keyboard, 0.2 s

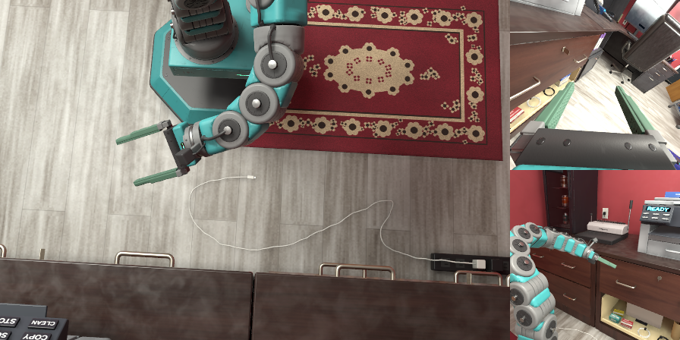R -252 1001 193, -92 34 -20, -33 -40 85, 80. Camera 1780, 0 99 17, 100 0 0

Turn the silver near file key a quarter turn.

> a21 f3 s13 i1 q5 l4
